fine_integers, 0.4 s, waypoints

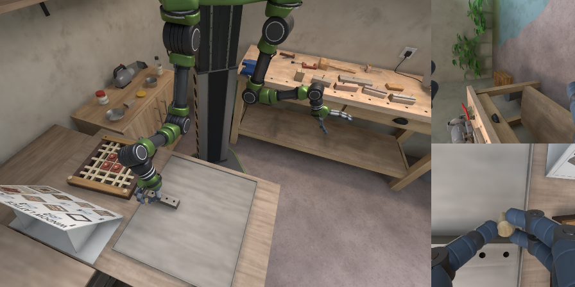R 479 -507 99, 8 -31 -95, -50 -84 23, 8, tips 0 -13 144, 12 11 146, -12 13 146. L 402 521 148, 66 62 -42, -31 -28 -91, 126, tips 0 75 145, 12 -74 147, -12 -74 147. Base. Camera 915 -400 882, -61 25 -75, 34 94 4
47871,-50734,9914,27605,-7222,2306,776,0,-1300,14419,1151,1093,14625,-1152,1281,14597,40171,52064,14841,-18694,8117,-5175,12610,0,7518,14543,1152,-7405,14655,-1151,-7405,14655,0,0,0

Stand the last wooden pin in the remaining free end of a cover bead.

44763,-59783,9923,25738,-3456,3316,0,0,2,13919,1152,99,14233,-1151,238,14201,40175,52043,14851,-18699,8114,-5176,12610,0,7519,14542,1151,-7410,14652,-1152,-7410,14652,-6,0,-7
